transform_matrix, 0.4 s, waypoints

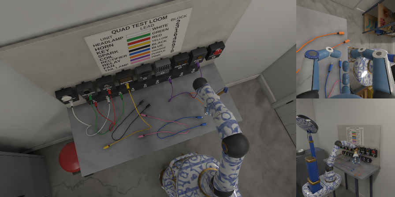R 419 -147 134, -45 -44 -78, -85 47 23, 27, tips 0 -21 132, 19 11 133, -19 11 133. Base. Camera 256 315 1225, 30 -10 -95, -31 -95 0
matrix: -0.265 -0.855 -0.447 0.419 -0.766 0.468 -0.441 -0.147 0.586 0.226 -0.779 0.134; gripper: 0.027; thumb: 0.000 -0.021 0.132; index: 0.019 0.011 0.133; middle: -0.019 0.011 0.133
base: 0.000 0.000 0.000

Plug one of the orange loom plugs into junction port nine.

matrix: -0.446 -0.657 -0.608 0.371 -0.700 0.679 -0.221 -0.188 0.558 0.327 -0.763 0.036
